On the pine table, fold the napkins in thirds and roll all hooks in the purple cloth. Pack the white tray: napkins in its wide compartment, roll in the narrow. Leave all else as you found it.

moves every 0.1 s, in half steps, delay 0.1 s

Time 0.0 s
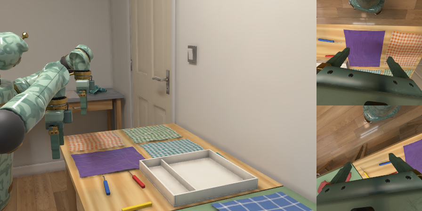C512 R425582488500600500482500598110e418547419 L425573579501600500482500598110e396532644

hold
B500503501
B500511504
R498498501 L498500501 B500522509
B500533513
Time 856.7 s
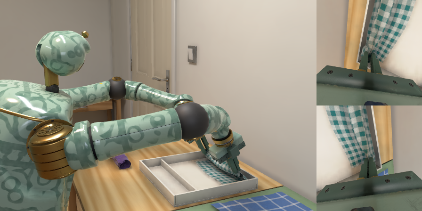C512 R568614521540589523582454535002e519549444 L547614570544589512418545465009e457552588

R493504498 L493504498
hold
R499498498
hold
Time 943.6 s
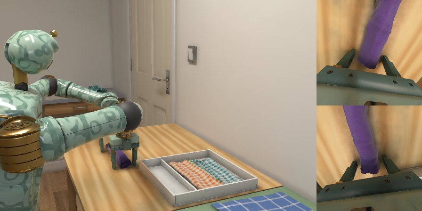C512 R467626563498600505592500540067e476557490 L447626611502600495408500461073e376554622

R499500498500500500500
hold
R500500500500500500494 L499500498500500500494
hold
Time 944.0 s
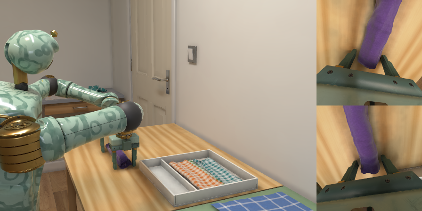C512 R467626563498600505592500540061e476557490 L447626611502600496408500461067e377554622

R500500500500500500496 L499500498500500500494
hold
hold
R499500498500500500494 L500500500498500501494
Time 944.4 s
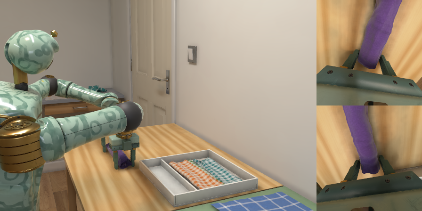C512 R467626563498600505592500540057e476557490 L447626611502600496408500461061e377554622

hold
R499500498500500500497 L500500500500500500497
hold
hold
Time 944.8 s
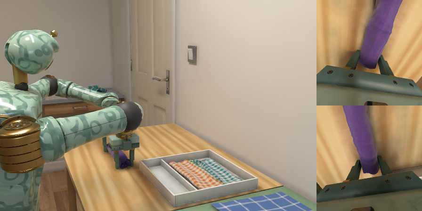C512 R467626563499600505592499540048e476557490 L447626611502600496408500461052e377554622

R498500501498500501494 L499500498500500500494
hold
R497500500501500502497 L499500498500500500495
R499500498
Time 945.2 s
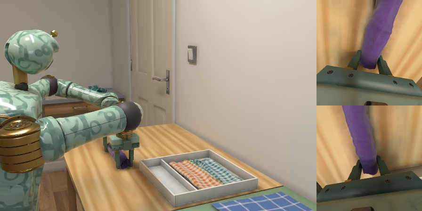C512 R467626563498600505592500540039e476557490 L447626611502600496408500461041e377554622

R499500498500500500500
hold
R499500498500500500494 L500500500500500500494
hold
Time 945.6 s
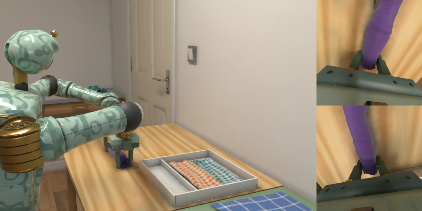C512 R467626563498600505592500540034e476557490 L447626611502600496408500461035e377554622

R500500500500500500497 L500500500500500500497
hold
hold
hold
R500500500500500500494 L499500498500500500494
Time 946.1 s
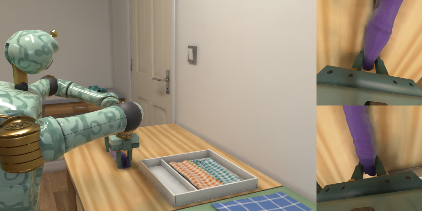C512 R467626563498600505592500540031e476557490 L447626611502600496408500461032e377554622

hold
R499500498500500500497 L499500498500500500497
hold
hold
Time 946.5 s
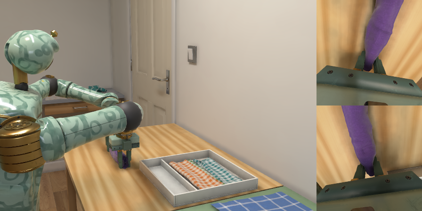C512 R467626563498600505592500540022e476557490 L447626611502600496408500461023e377554622

hold
R499500498500500500494 L497500500498500501494
hold
R500500500500500500497 L500500500500500500496
hold
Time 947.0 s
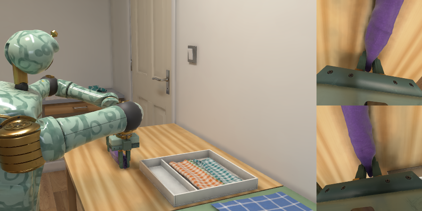C512 R467626563498600505592500540013e476557490 L447626611502600495408500461013e377554622

hold
hold
R498500501500500500496 L500500500500500500495
hold
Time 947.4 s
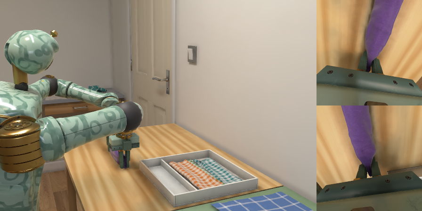C512 R467626563498600505592500540009e476557491 L447626611502600496408500461007e377554622

R499500498500500500497 L499500498500500500497
hold
R499500498500500500497 L498500501
L498500501
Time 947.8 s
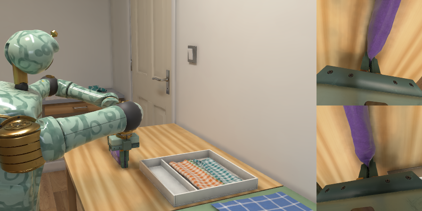C512 R467626563498600505592500540003e476557490 L447626611502600495408500461004e377554622

L498500501500500500497
R499500498500500500504
hold
L500500500500500500504
hold
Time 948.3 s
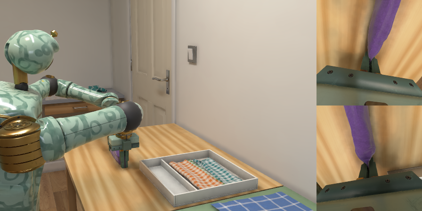C512 R467626563498600505592499540003e476557490 L447626611502600495408500461004e377554622

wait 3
R500490500 L497490500
R500480500 L499480498
R500474500 L499474498
R499476498 L500476497
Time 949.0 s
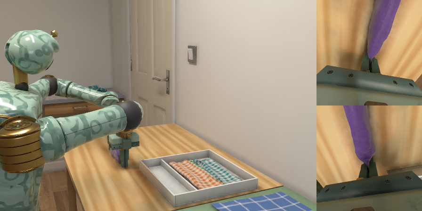C512 R467624563498600505592500540003e476555490 L447624611502600495408500461004e376553622

R500478500 L500478500e499484498
R500480500 L500480500
R499480498 L499480498
R499482498 L499482498
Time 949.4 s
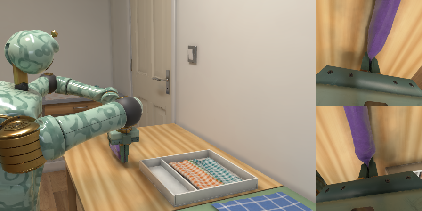C512 R467619563498600505592500540003e476552490 L447619611502600495408500461004e376550622

R500484500 L500484500
R500486500 L500486500
R498488501 L500488497
R499488498 L500488497
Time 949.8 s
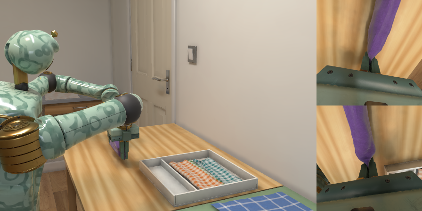C512 R467616563498600505592500540003e476551490 L447616611502600495408500461004e376549622

R499490498 L499490498
R499492498 L500492500
L500494500
R500496500
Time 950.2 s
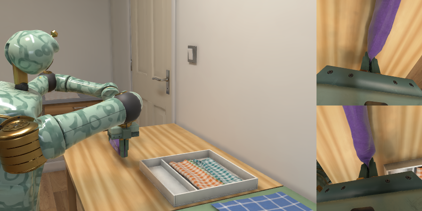C512 R467615563498600505592500540003e476550490 L447615610502600495408500461004e376549621

R500496500 L499496498
R499496498
hold
hold
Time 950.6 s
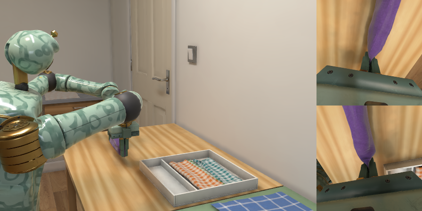C512 R467614563498600505592500540003e476549490 L447614610502600495408500461004e376549621

hold
R500488497 L499486498
R502476496 L500476497
R504470495 L504470495
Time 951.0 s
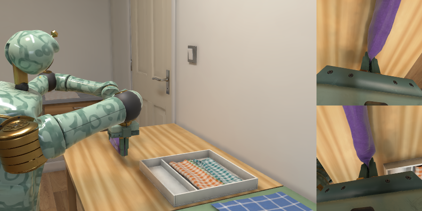C512 R467612563498600505592500540003e476548489 L447612610502600495408500461004e375548621

R505472494 L505472494
R507476492 L507474492
R508478491 L507478489
R509482488 L509482488
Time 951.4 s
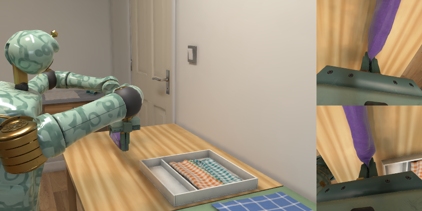C512 R469607562498600505592500540003e477545488 L449607609502600495408500461004e377546621

R509486488 L509486488
R513490485 L512492486
R517494479 L517494479
R524496472 L524494472
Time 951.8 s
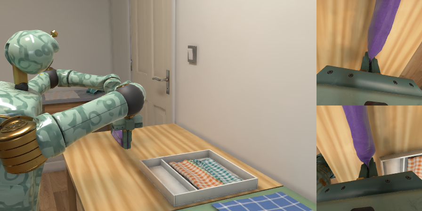C512 R471605559498600505592500540003e479543485 L452605605502600495408500461004e380544620

R529494465 L529494465
R534494459 L534496459
R537496453 L537496453
R544496449 L542496447
